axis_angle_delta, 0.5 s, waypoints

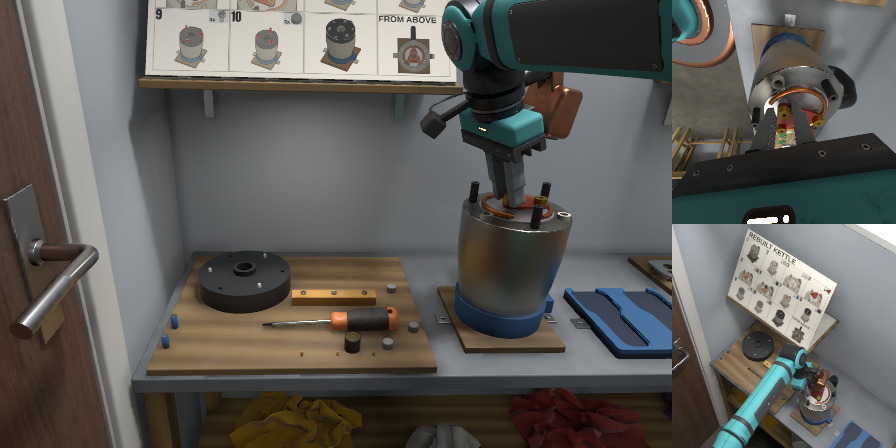R 442 104 227, 19 -28 -94, 82 57 -1, 23. Base. Camera -226 185 451, 89 22 -41, 25 -97 3

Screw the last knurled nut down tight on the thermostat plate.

position: -0.1 -0.4 0.0; rotation: 0.00 0.00 1.00 59.4
base: 0.0 0.0 0.0
